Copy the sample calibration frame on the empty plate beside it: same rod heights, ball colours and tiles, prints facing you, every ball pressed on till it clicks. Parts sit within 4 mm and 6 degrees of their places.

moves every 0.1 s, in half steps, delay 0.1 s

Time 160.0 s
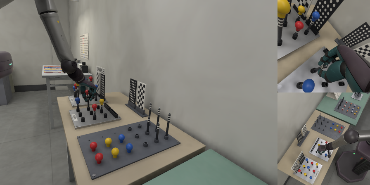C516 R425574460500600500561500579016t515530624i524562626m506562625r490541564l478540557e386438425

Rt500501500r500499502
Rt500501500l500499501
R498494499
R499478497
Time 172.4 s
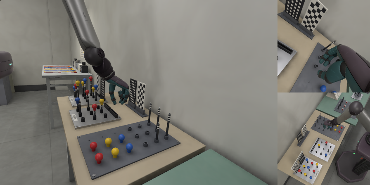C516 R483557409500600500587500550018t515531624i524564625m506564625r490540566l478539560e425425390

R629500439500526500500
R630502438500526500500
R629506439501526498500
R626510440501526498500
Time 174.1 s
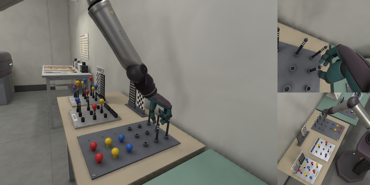C516 R524571390500600500598500521017t515531624i524564625m506563625r490540566l479539559e448447375

R498530499t500504499i499498499
Rt500504499i500498500m500498500r500500497l500500498
Rt500498500i500501500m500501500r500500501l500500501
Rt500502499i500499500m500499499r501500500l500500499
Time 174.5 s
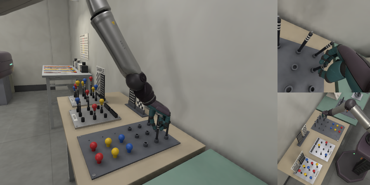C516 R524575391500600500598500521012t515534623i524561625m506562625r490540565l479539559e449450377

Rt500501501i500498500m500496500r500500502l500500501
Rt500502501i500497501
Rt500501501i500497501l500500501
Rt500503500i500496500m500496500
Rt500504500i500494500m500496500
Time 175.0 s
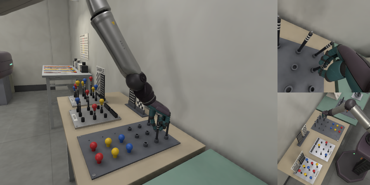C516 R524575391500600500598500521007t515536624i524559626m506557625r490540566l478539559e449450377

Rt500504500i500494500m500496500
Rt500499500i500496500m500498500
Rt500504498i499499498m500499499r500500499l500500499
Rt501507497i499499498m500498498r500500497l501500497
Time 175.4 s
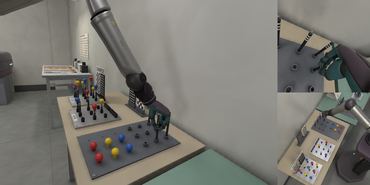C516 R524575391500600500598500521003t515536625i524554626m506554625r490540566l478539560e449450377

Rm500499499
Ri499497499m500497499r500500497
Rt500506499i499496499r500500497l500500498
Rt500505499l500500498
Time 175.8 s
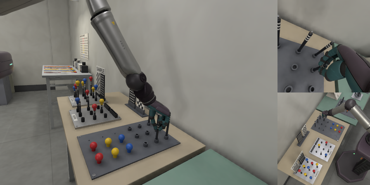C516 R524575391500600500598500521001t515538623i524556625m506555625r490540563l479539557e449450377

Rr500500497l500500498
hold
R498494499r500501498l500501498
R498478499t500504499i500497499m500498499l500501499
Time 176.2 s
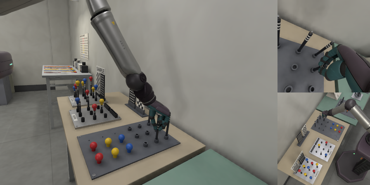C516 R524575391500600500598500521001t515538624i523555625m506554625r490540560l479539554e449450377

R494458501r500502500
R478438512t500503499i500498499r500501501l500500501
R455430530500498500500i499498500m500499500r500500502
R427436551500488500500l501500502
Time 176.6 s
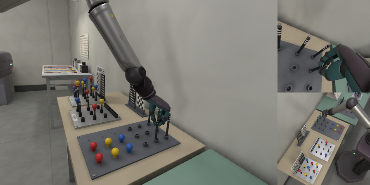C516 R521567392500600500598500521002t515538624i524555625m506554625r490541560l478540554e445442377

R407448564500478500500t500503500r500500502
R396462571500470500500i500498499
R391468575502468501500t501502499l500500501e444452540
R391472575501466503500
